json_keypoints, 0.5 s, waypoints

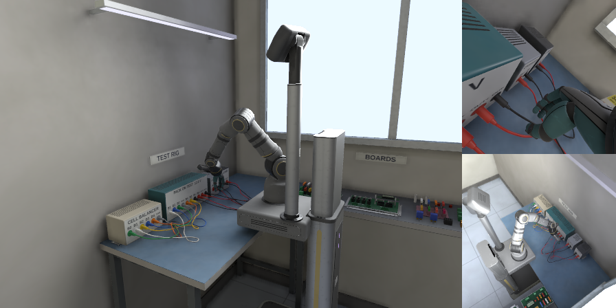R 440 -72 83, 10 7 -99, 0 -100 -8, 20, tips 13 23 104, 18 55 105, 3 56 105. Base. Camera -420 1212 625, 50 -84 -22, -86 -51 -2
{"arm": {"points": [427.2, -80.9, 202.4, 439.7, -51.9, 84.9, 439.5, -92.0, 81.9], "thumb": [12.8, 22.9, 104.1], "index": [17.6, 55.4, 105.0], "middle": [3.2, 56.0, 104.7]}, "base": [0.0, 0.0, 0.000]}

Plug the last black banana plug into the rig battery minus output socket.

{"arm": {"points": [409.7, -48.8, 233.7, 419.0, -11.0, 116.3, 423.9, -70.9, 112.8], "thumb": [12.8, 12.9, 104.1], "index": [17.6, 65.4, 105.0], "middle": [3.2, 66.0, 104.7]}}
